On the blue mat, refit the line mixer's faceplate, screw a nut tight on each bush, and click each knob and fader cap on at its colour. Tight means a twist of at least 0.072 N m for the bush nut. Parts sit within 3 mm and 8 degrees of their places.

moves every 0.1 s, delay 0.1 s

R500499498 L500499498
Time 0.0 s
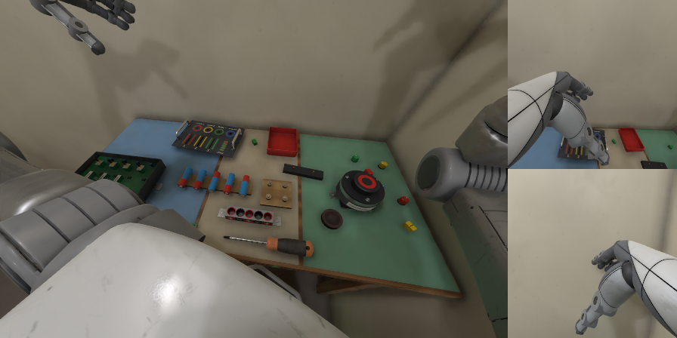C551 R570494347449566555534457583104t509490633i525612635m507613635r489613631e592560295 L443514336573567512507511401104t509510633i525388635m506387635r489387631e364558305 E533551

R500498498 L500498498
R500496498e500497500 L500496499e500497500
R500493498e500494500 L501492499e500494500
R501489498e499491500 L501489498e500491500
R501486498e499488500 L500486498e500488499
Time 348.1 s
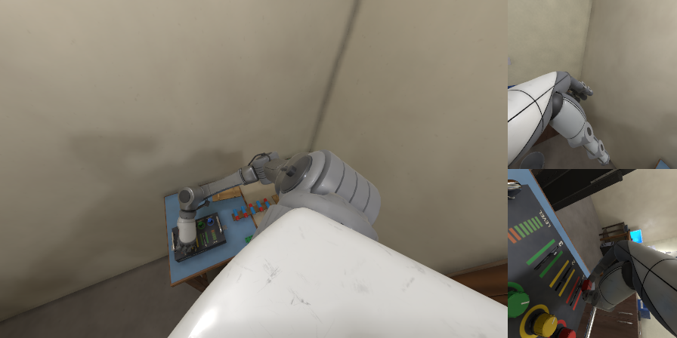C547 R424686311450584478540500409007t516534633i518566636m507548567r489547560e513613357 L396515173487567573599511508104t509510633i525388635m507387635r489387631e428559094 E442547

R501503500t511529488
Rt511529489
R502502501t511529489
R501501502t511529488
R501501501t511529488
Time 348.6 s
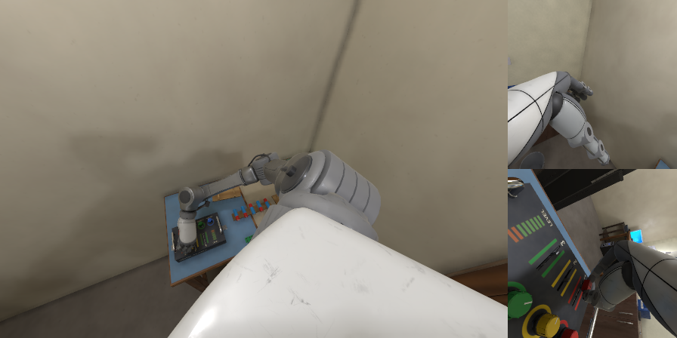C547 R424687311450584478541500409007t516534634i518566636m507548567r489547560e513613357 L396515173487567573599511508104t509510633i525388635m507387635r489387631e428559094 E442547

R501502501t511529489
R501503500499500500500t511529489
R501503500t511529489
R502504500t511529488
R502504500t511529488
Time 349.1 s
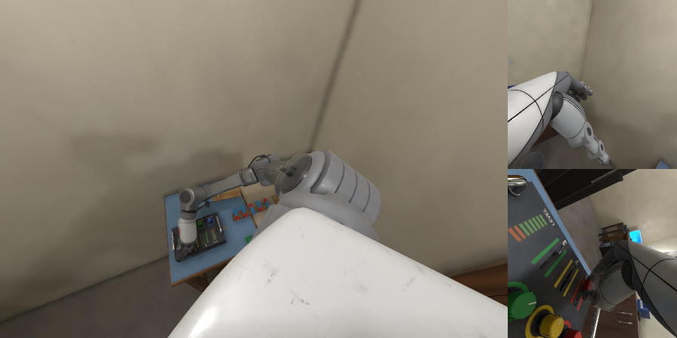C547 R424688311450584477540499409007t516534634i518566636m507548567r489547560e513614356 L396515173487567573599511508104t509510633i525388635m507387635r489387631e428559094 E442547

R501504500t511529488
Rt512529488i505470486
Rt512529488
Rt511529489i505471487
Rt512529489
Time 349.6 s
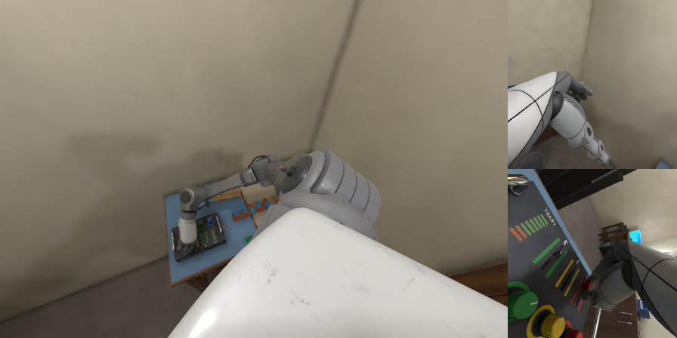C547 R424689311450584477541499409006t516534634i517566635m507548567r489547560e513614356 L396515173487567573599511508104t509510633i525388635m507387635r489387631e428559094 E442547

R502503500t512529489
R501500500t511529489
Rt511529488
Rt511529488i505470486
Rt511529488
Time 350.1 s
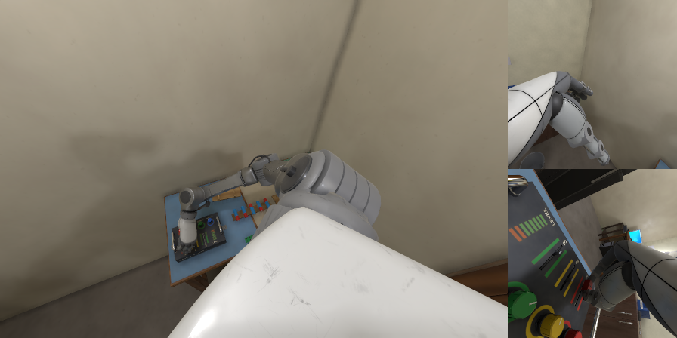C547 R424688311450584477540499409007t516534634i517566635m507548567r489547560e513614356 L396515173487567573599511508104t509510633i525388635m507387635r489387631e428559094 E442547

Rt511529488
R501502500t511529488
R501504500t511529489
R501506500t511529489
R501508500501500500500t511529489
R501509500t511529489
Rt512529489
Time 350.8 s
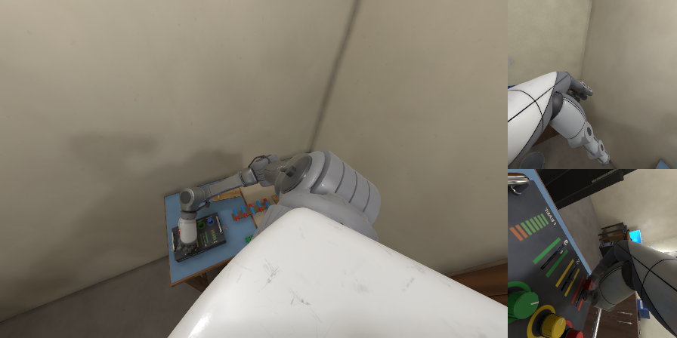C547 R424689311450584477541499409007t516534634i517566635m507548567r489547560e512614356 L396515173486567573599511508104t509510633i525388635m507387635r489387631e428559094 E442547

R501500501500500500500t503529488
Rt503529488
Rt503529488
Rt503529488
Rt503529488
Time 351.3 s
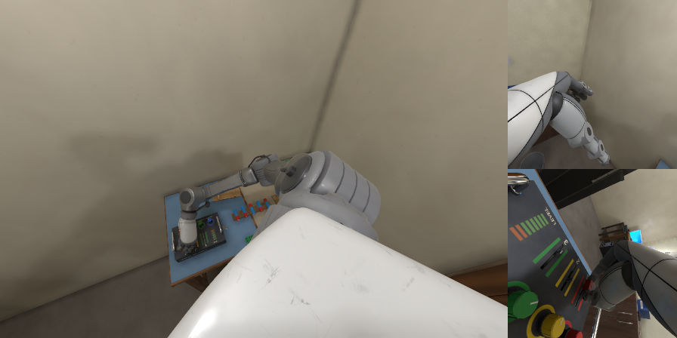C547 R424689311450584477541499409007t516534634i517566635m507548567r489547560e513614356 L396515173487567573599511508104t509510633i525388635m507387635r489387631e428559094 E442547

Rt503529488
R501500500t503529488
Rt503529488
Rt503529488
R501500501t503529488
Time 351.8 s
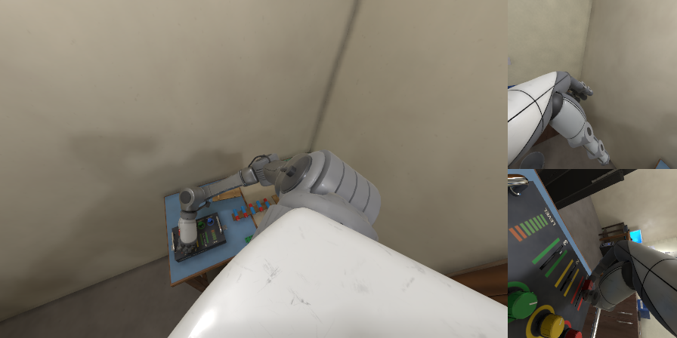C547 R424689311450584477541499409007t516534634i517566635m507548567r489547560e513614356 L396515173487567573599511508104t509510633i525388635m507387635r489387631e428559094 E442547

R501499500t503529488
Rt503529488
Rt503529488
Rt503529488
Rt503526490i505473488
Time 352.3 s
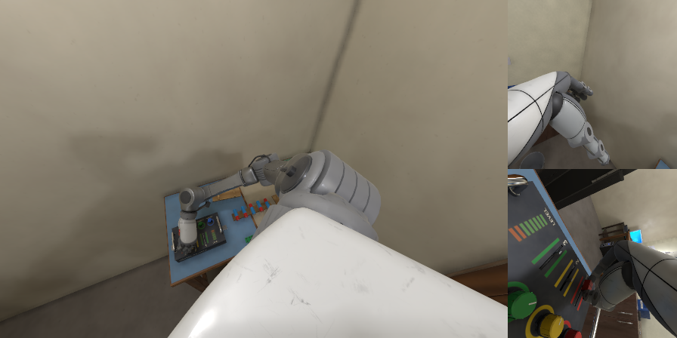C547 R424688311450584477541500409007t516534634i517566635m507548567r489547560e513614356 L396515173487567573599511508104t509510633i525388635m507387635r489387631e428559094 E442547

R501501501t501512497i502487496
R501502501t500500499i501500500
R501502500t500499500i501500500
R501502500i500500499
Rt500499500i500500499
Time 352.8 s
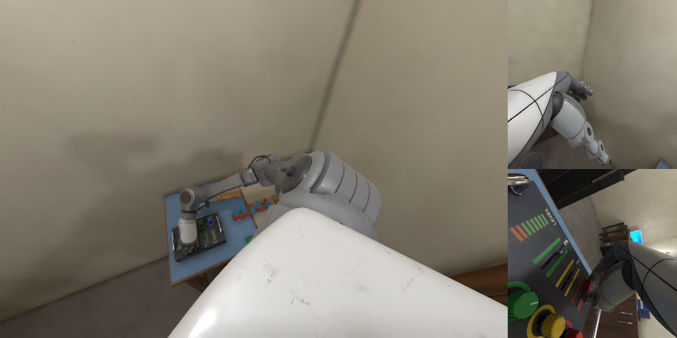C547 R424689311450584477541500409010t516532634i517568636m507548567r489547560e513614356 L396515173487567573599511508104t509510633i525388635m507387635r489387631e428559094 E442547

Rt500499500i500501500
Rt499495500i500505500m500499502r500499502
Ri499506500m500499506r500498505
Rt499497500i499504500m500498508r500497507
Rm500499508r500498507
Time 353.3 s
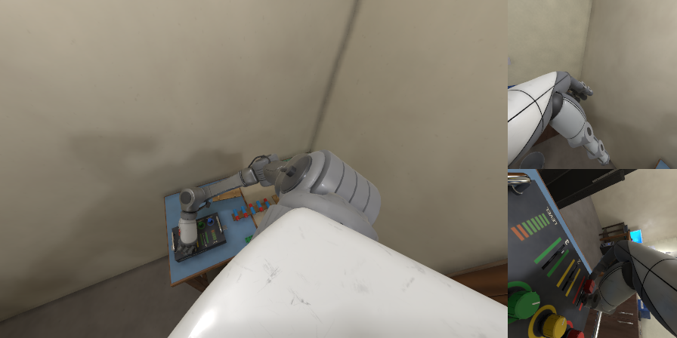C547 R424689311450584478541500409017t515528634i517573635m507547571r489545564e513614356 L396515173487567573599511508104t509510633i525388635m506387635r489387631e428559094 E442547

Rm499500506r500499505
R501498500m499501504r500500503
R501496500r500500502
R501494501m500501502
R501492500m500500501
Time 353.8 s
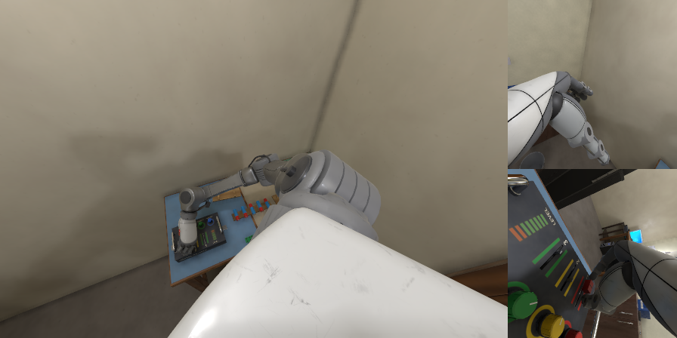C547 R424688311450584478540500409017t515527634i516574635m506547579r489543571e513614356 L396515173487567573599511508104t509510633i525388635m507387635r489387631e428559094 E442547

R502491500m500500501
R503493500
hold
hold
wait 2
Rt500501500i500498500
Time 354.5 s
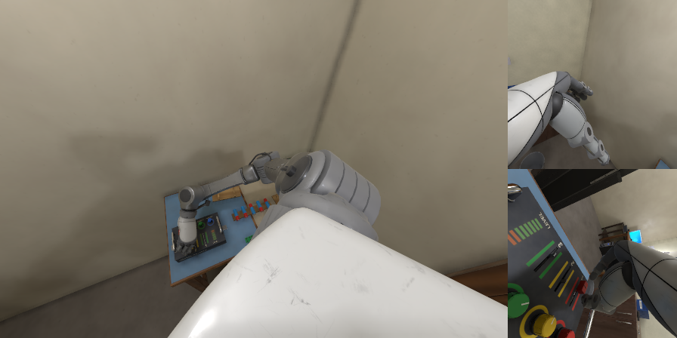C547 R425685311450584478541500409017t515527634i516574635m507547580r489543571e514612358 L396515173487567573599511508104t509510633i525388635m507387635r489387631e428559094 E442547

Rt501504500i500495500
R501499500
Ri500495500
Rt500503501i500495500
Ri500495500
Rt501504500i501495500
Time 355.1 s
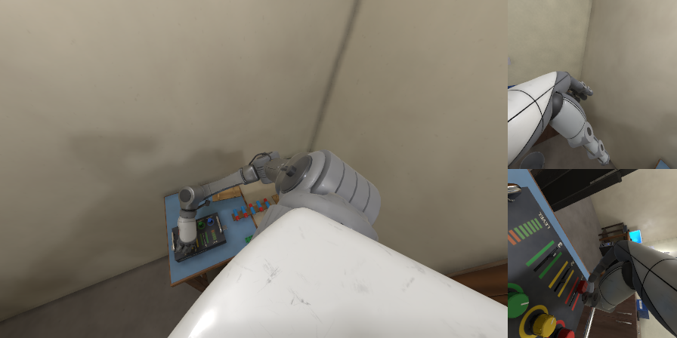C547 R425685311450584478541500409010t515531634i517568636m507547580r489543571e514612358 L396515173487567573599511508104t509510633i525388635m507387635r489387631e428559094 E442547

Rt501506500i501495500
Ri501495500
Rt501505500i500495500
Rt501505500i500495500
Rt501505500i501495500
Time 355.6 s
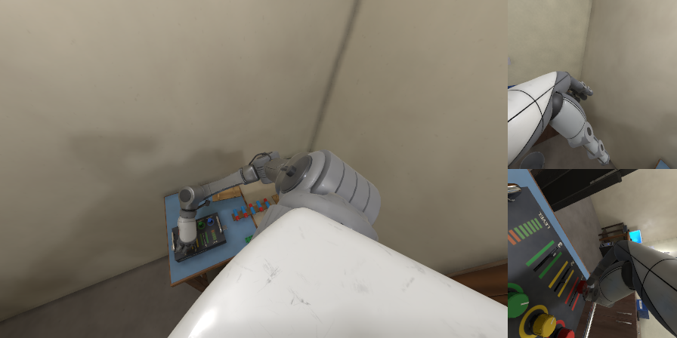C547 R425685311450584478541500409000t517538635i518560636m507547580r489543571e514612358 L396515173487567573599511508104t509510633i525388635m507387635r489387631e428559094 E442547

Rt501505500i501496500
R501501501i500497499
R501503501t501512496i502487495m500500498r500500498
R501506500t502521491i504477490m500500496r500500497
R501508500t504531485i507468483r500500497
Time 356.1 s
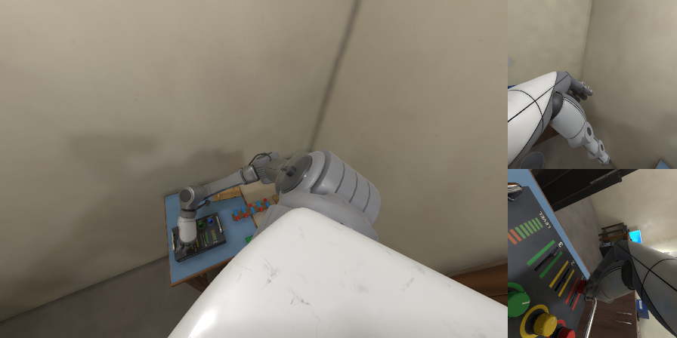C547 R424686311450584477541500409000t517542635i518558636m507547580r489543571e514613358 L396515173487567573599511508104t509510633i525388635m507387635r489387631e428559094 E442547

R502511500t504531485m500500497r500500497
R502513501t504531485m500500497r500500497
R502512501500500499500t504531485m500500497r500500497
R504509501t504531485m500500497r500501497
R505504502t504530485m500500497r500501497
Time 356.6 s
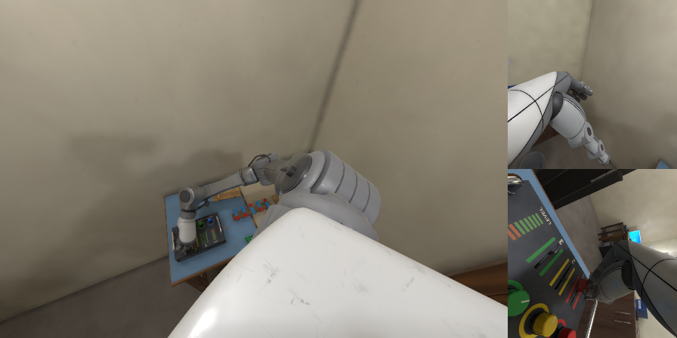C547 R423687311449583477541499409000t517542635i518557636m507547574r489543566e513614357 L396515173487567573599511508104t509510633i525388635m507387635r489387631e428559095 E442547

R505498502t504530485m500500497r500501497
R505495502t504530485m500500497
R504493501t504530485m500501497r500501498
Rt502525488
Rt502526488i506469484m500501498r500502499
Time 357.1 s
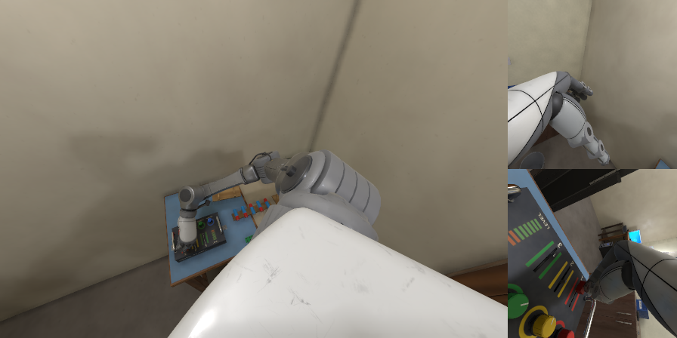C547 R425685311450584477540499409000t518547633i518556636m507547569r489545561e514612358 L396515173487567573599511508104t509510633i525388635m507387635r489387631e428558094 E442547

Rt503526488
Rt503526487
Rt503527487
Rt503527487
R501502500t504521490i505474487m500501499r500501498
R502506500t503513494i503483493m500501497
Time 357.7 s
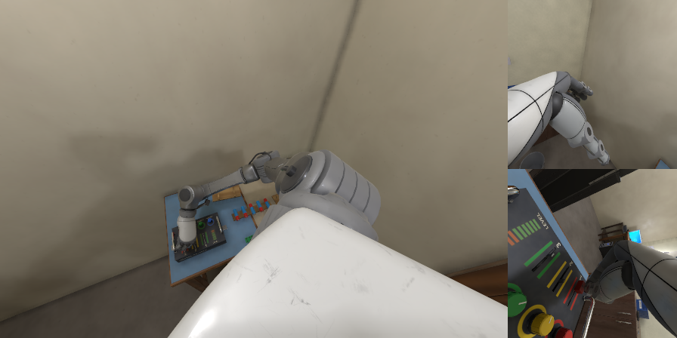C547 R425684311450584477541499409000t518546633i518555636m507548567r489547560e514612358 L396515173487567573599511508104t509510633i525388635m507387635r489387631e428559094 E442547

R502509500t501504498i502492497r500501498
R502510501t500501499i501496499m501500500
R503514501t502513495i503484494m500499504r500499502
R504517502501500499500t505525489i505473486r500499503
R506516503t506528487i506470484r500499502
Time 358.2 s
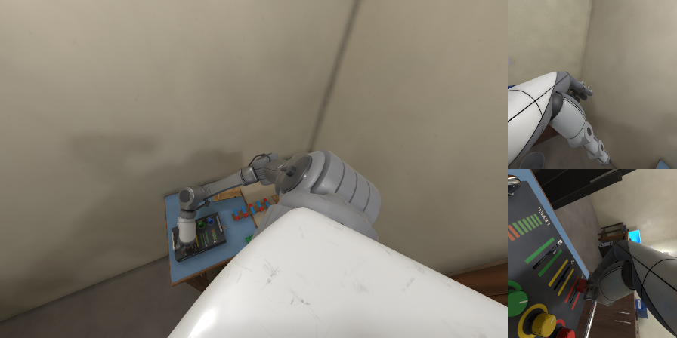C547 R423687311449583477540499409000t517544633i518555636m507549566r489547559e513614357 L396515173487567573599511508104t509510633i525388635m507387635r489387631e428559095 E442547

hold
R510504504m500500499
R511495504t503528487
R510491504t503528487
R507491503t503528487r500500499
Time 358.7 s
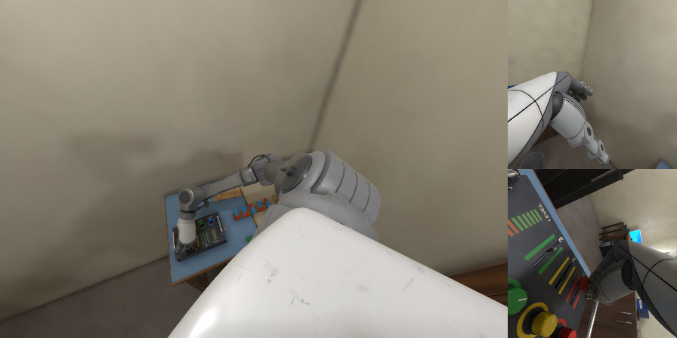C547 R424687311450584478540500409000t518545633i518554635m507548568r489546561e514613358 L397515173487567573599511508104t509510633i525388635m507387635r489387631e429558095 E443547

R501492500t503528487
Rt503528487
Rt503528487
Rt503528487
Rt503528487
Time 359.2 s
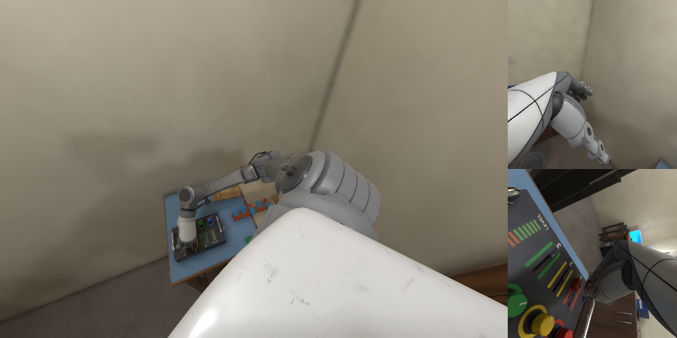C547 R425684311450584478540500409000t518545633i518554635m507548568r489546560e514612358 L396515173487567573599511508104t509510633i525388635m507387635r489387631e428559094 E442547

Rt503528487
R502500501501500499500t506525487i506473485r500500501
R501499501502501494500t503512494i503487493m500499504r500499503
R501498501504501490500t498490499i499510500m500499506r500499507
R501498500505501489500t496478501i498522501m500498509r500498509
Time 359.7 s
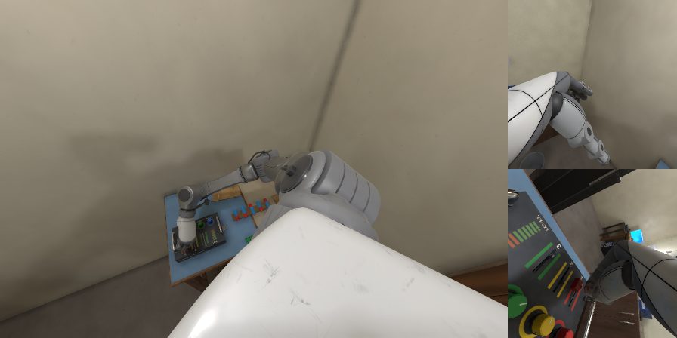C547 R425684311453586479540500408000t518545633i519555635m507548569r489546561e512611359 L396515173486567573599511508104t509510633i525388635m507387635r489387631e428559094 E442547

R501498500505501488500i497522501m500499508r500498507
R501499501505501488500m500499504r500499505
R501498501504501488500t499496500i499505500m500500502
R501498501504501488500m500501502r500500501
R501499500505500488500t500501500
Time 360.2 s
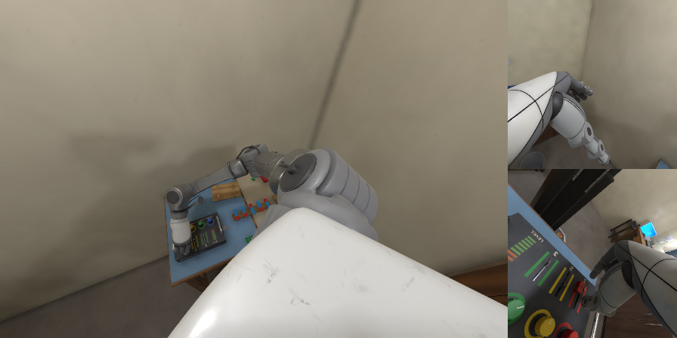C547 R426684312473596488538499407022t514524634i517578636m507546579r489544571e502606360 L396515173487567573599511508104t509510633i525388635m507387635r489387631e429559094 E442547

R500499501505500489500i500499500
R500499501505501489500
R501499501505501488500
R501500500504501489500
R501504500
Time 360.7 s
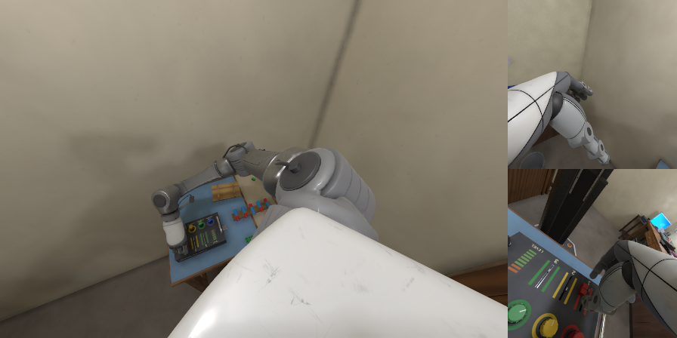C547 R427684312495600498537500407022t514525634i516578636m507547580r489544572e491602358 L397515173487567573599511508104t509510633i525388635m507387635r489387631e429559094 E442547

R502507500t500501500
R502508500
R501507500
R501505500
R501503500
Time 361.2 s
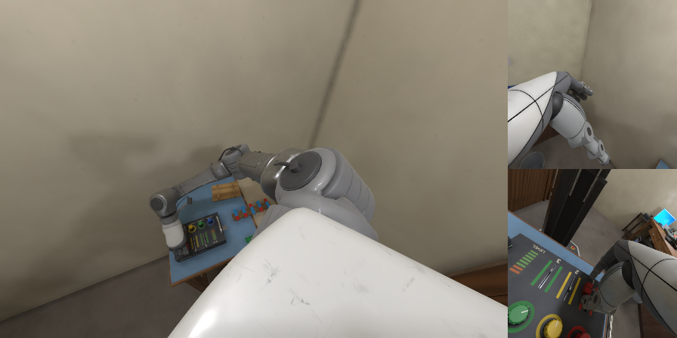C547 R427688312500600500536500407021t514526634i516578636m507547580r489544572e488604356 L397515173487567573599511508104t509510633i525388635m507387635r489387631e428559094 E442547

hold
R501501501
hold
R502499500
hold
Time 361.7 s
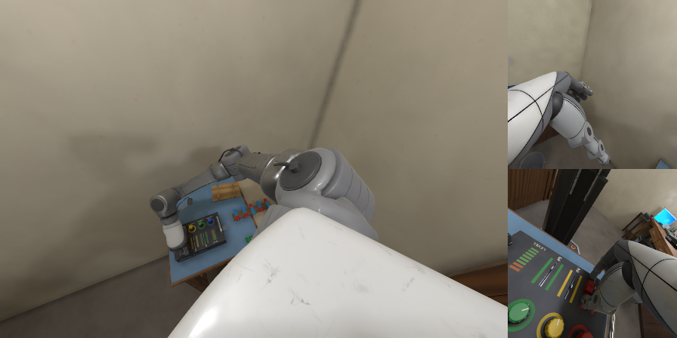C547 R427689312500600500536500407021t514526634i516578636m507547580r489544572e487604355 L397515173487567573599511508104t509510633i525388635m507387635r489387631e429559094 E442547

hold
Ri500497500
Rt501503501i500495500
Ri500495500
Rt501504500i500495500
Rt501505500i500495500
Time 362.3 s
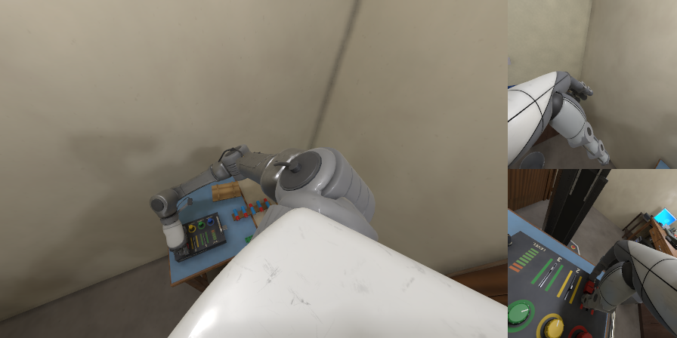C547 R427689312500600500536500407017t515528634i517574636m507547580r489544572e488604356 L397515173487567573599511508104t509510633i525388635m507387635r489387631e429559094 E442547

Rt501505500i500495500
Ri500494500
Rt501504500i501494500
Rt501505498i501494498m500500499
Rt503514496i502487495m500500497r500500497
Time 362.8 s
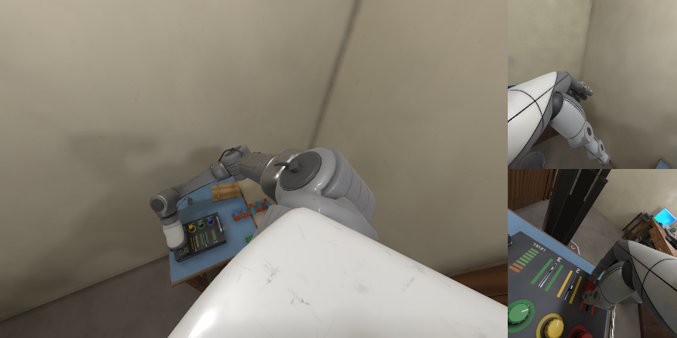C547 R427689312500600500536500407009t515532635i517568637m507547580r489544572e488604356 L397515173487567573599511508104t509510633i525388635m507387635r489387631e429559094 E442547

Rt504521493i503480492m500500496
R501500500t504521493i503479492r500500497
R501499500t504521493m500500497r500500497
R501498500t502521493i503479492m500500497r500500497
R501495500t502521493m500500497r500500497
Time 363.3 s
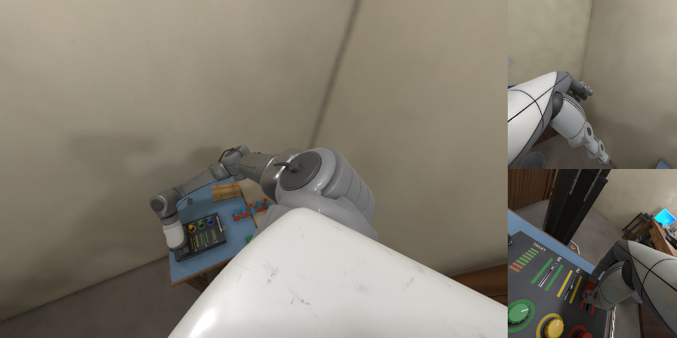C547 R427689312500600500536500407007t516534634i517566635m507547576r489544568e488604356 L397515173487567573599511508104t509510633i525388635m507387635r489387631e429559094 E442547

R502490500t502521493m500500497r500501497
R501488500500499500500t502521493m500500497r500501497
R498490499500498500500t502521493m500500497r500501497
R495494497500498500500t502521493m500500497r500501497
R495497496500498500500t502521493m500500497
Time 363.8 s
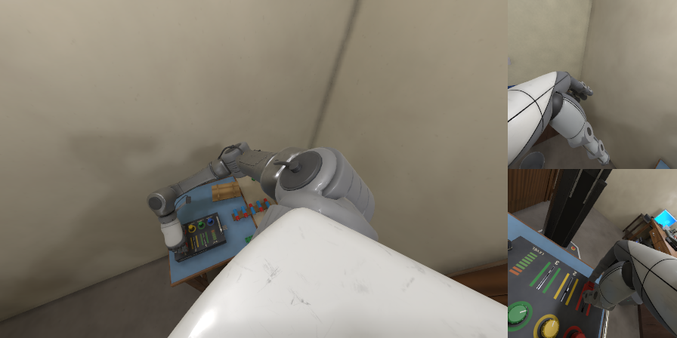C547 R426685312500600500538500407007t516534634i517566635m507548571r489545563e487602357 L397515173487567573599511508104t509510633i525388635m507387635r489387631e428559094 E442547

R497499497t502521493m500501497r500501499
Rt502521493r500501499
Rt502521493
Rt502521493
Rt502521493
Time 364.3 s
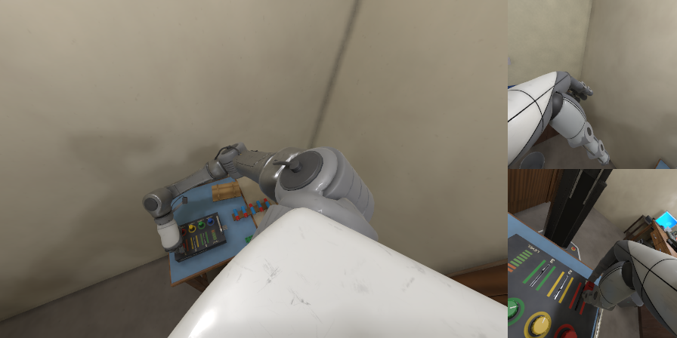C547 R424684311500600500539500408007t516534634i517566635m507549568r489546560e485602356 L397515173487567573599511508104t509510633i525388635m507387635r489387631e429559094 E442547

Rt502521493
Rt502521493
Rt502521493
Rt502522492i504478491
Rt503529488i506471487
R502501501t503530488i506470487
R502503501t503530488
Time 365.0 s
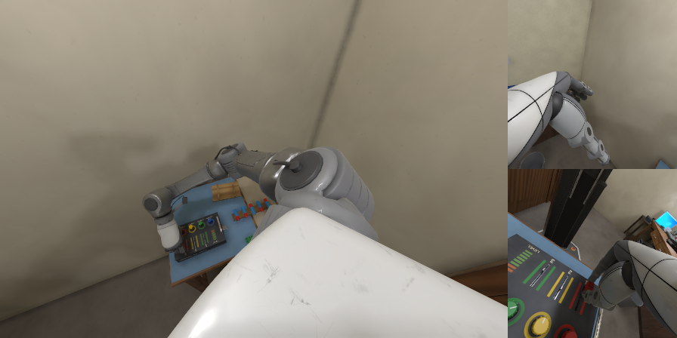C547 R424684311500600500539500408007t516534634i517566635m507549568r489546560e485602356 L397515173487567573599511508104t509510633i525388635m507387635r489387631e429559094 E442547

R502504500t503530488
R501504500t503530488
R501505500t503530488
R501505500t503530487i506470486
R502504501t503530487
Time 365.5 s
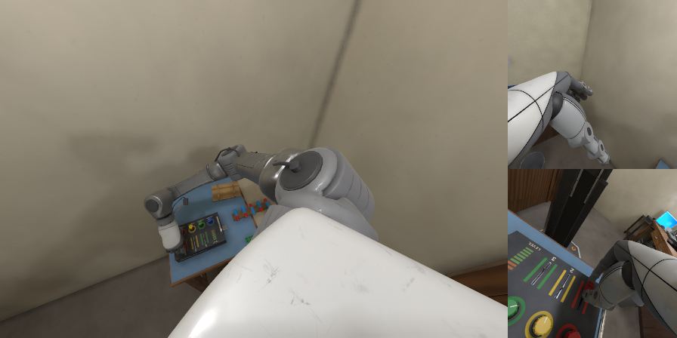C547 R425687311500600500539500408007t516534634i517566636m507549567r489546560e485603355 L397515173487567573599511508104t509510633i525388635m507387635r489387631e429559094 E442547

R502503501t503530488
Rt503529488
Rt502529488
Rt503530488
Rt502530488
R501501501t502530488
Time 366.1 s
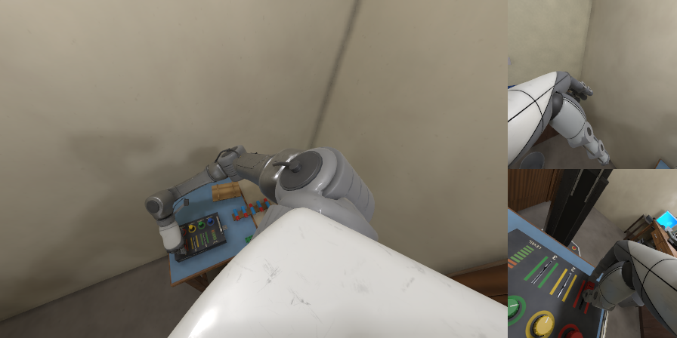C547 R425688311500600500539500408007t516534634i517566635m507549567r489546560e485604354 L397515173487567573599511508104t509510633i525388635m507387635r489387631e429559094 E442547

R501503500t502530488
R502505500t502529488
R502507501t502529488
R502508501t502530488
Rt502529488
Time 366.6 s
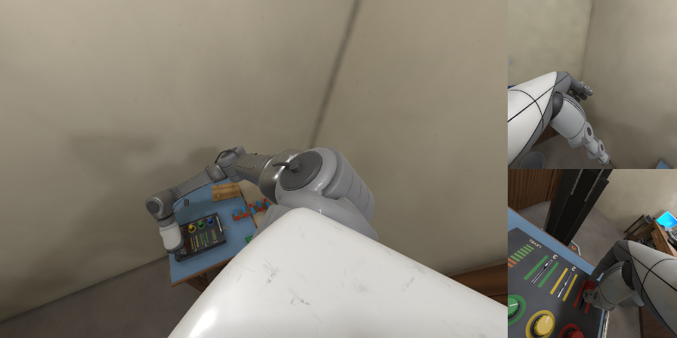C547 R424689311500600500539500408007t516534634i517566635m507549567r489546560e484604354 L397515173486567573599511508104t509510633i525388635m506387635r489387631e428559094 E442547

Rt502530488
Rt503530488
Rt503530488
Rt502521493i504478492
R502503501t500506498i501493498
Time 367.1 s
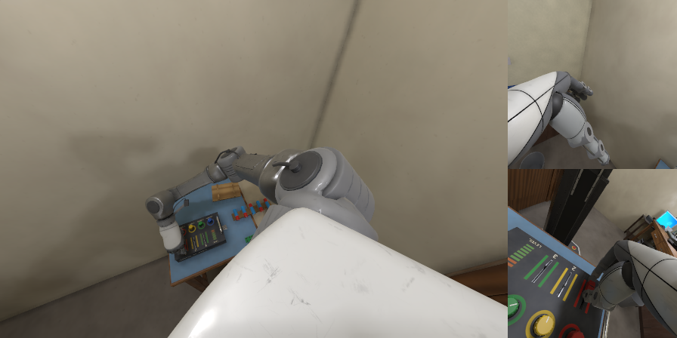C547 R424689311500600500539500408007t516534634i517566635m507549567r489546560e484604354 L396515173487567573599511508104t509510633i525388635m507387635r489387631e428559094 E442547

R502500501t500499500i500501500
R501499500
R501498500t500499500
R502496500i500500499
R501493500t500497500i500502500
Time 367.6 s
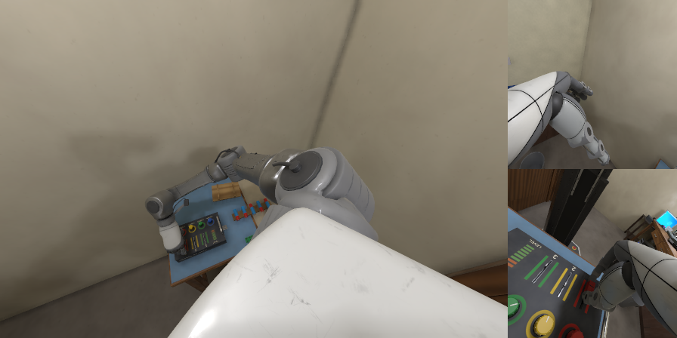C547 R425688311500600500539500408010t516532634i517568636m507549567r489546560e485604354 L397515173487567573599511508104t509510633i525388635m507387635r489387631e429558094 E442547

R500490500t499495500i499506500m500500502r500499504
R499489499m500498508r500497506
R499493499t500498500i500503500m500499505r500497507
R500497500m500499508r500499506
Rr500500505
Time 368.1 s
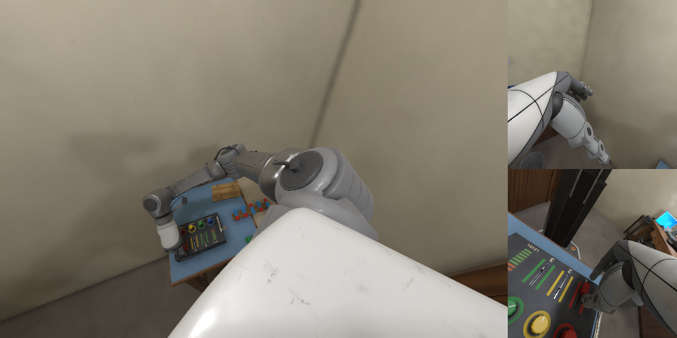C547 R424685311500600500539500408017t515527634i516574635m507547573r489543567e484602355 L397515173487567573599511508104t509510633i525388635m507387635r489387631e429559094 E442547

Rm500500505
Rt500501501i500498500m499500503r500500502
Rt501504501i500495500
Ri500495500
Rt501506500i500495500
